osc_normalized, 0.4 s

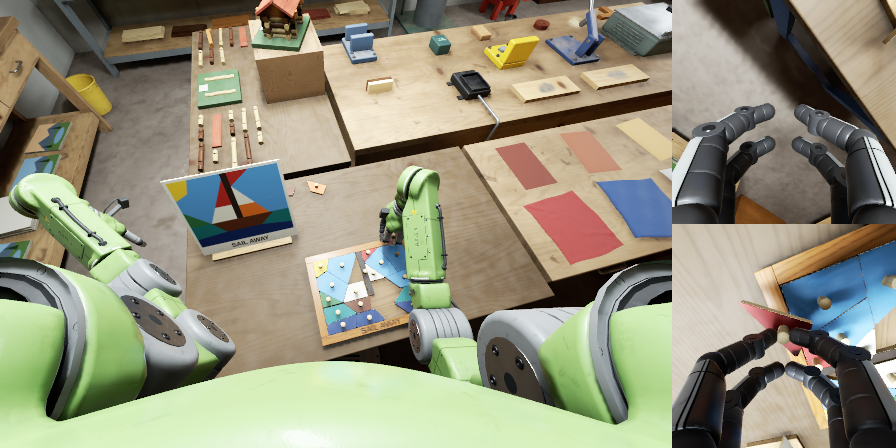R 441 -159 77, 1 9 -100, -100 7 -1, 9, tips 18 -13 146, 18 12 146, -18 8 144, -18 -7 144. L 382 591 110, 0 0 -100, -49 -87 0, 17, tips 18 17 146, 18 -16 146, -18 -16 146, -18 16 146. Base. Head 0 62. Camera 98 2 786, 47 0 -88, 0 -100 0

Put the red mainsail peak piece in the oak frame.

[-0.528, 0.521, -0.008, -0.004, 0.011, 0.762, 1.00, 0.000, 0.000, 0.000, 0.000, 0.000, 0.000, 0.000, 0.000, 0.000, 0.000, 0.000, 0.000, -0.004, 0.000, 0.002, 0.000, 0.000, 0.000, 0.72, 0.000, 0.000, 0.000, 0.000, 0.000, 0.000, 0.000, 0.000, 0.000, 0.000, 0.000, 0.000, 0.000, 0.000, 0.000, 0.000, 0.000]
